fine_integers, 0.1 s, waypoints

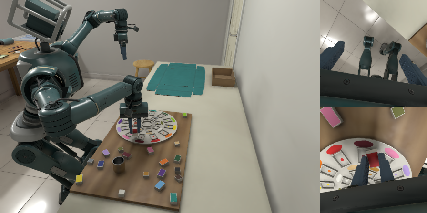R 377 -340 65, -1 1 -100, -99 13 1, 20. L 391 144 251, 0 0 -100, 0 -100 0, 110. Base. Camera 290 -1117 607, 21 85 -48, 97 -24 1
37689,-33983,6468,20736,-23575,-154,2026,39104,14438,25098,-31413,-22,-29,11000,0,0,0

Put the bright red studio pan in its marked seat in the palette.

40391,-34338,6314,21614,-22784,-18,1616,39103,14436,25128,-31417,-19,-18,11000,-25,-10,-3
